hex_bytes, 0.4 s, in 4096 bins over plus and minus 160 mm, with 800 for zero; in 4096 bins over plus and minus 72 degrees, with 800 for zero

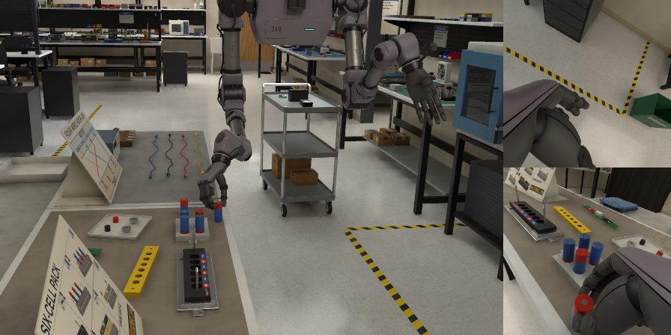R -97 613 1634, 26 91 -33, -79 1 -61, 21, tips 15 29 124, 22 66 125, 5 65 125, -11 40 65, -27 38 59. L 561 284 1613, 7 59 -81, -54 -66 -52, 96, tips 15 12 123, 26 -105 124, 5 -106 125, -16 -106 122, -40 -102 103. Base. Camera 672, 1 29 96, 100 -2 0

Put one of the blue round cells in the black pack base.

8207FE7B7800800800F228018287F67F47D87FC8007DB7F37FF8017DC7FF8007DE800800800800800800000800800800800800800800800800800800800800800800800800800
